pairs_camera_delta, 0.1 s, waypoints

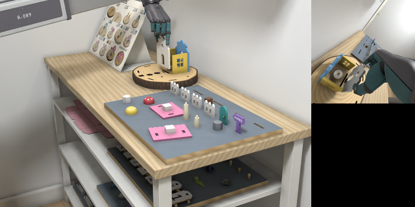R 27 -239 1592, 3 94 34, 43 29 -85, 38, tips 15 7 122, 15 87 123, 7 33 71, -8 28 65, -17 31 57. Base. Camera 505, -3 -93 -36

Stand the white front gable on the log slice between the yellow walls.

position x=+3 y=+6 z=+8 rotation rx=+0.3 ry=-0.2 rz=+0.1 grip=-15 thumb thumb_x=+0 thumb_y=+30 thumb_z=-6 index index_x=+2 index_y=-30 index_z=-2 middle middle_x=+0 middle_y=+0 middle_z=-1 ring ring_x=+0 ring_y=+0 ring_z=-1 little little_x=+0 little_y=+0 little_z=+1 | base forward=+0 left=+1 turn_left=+0.0
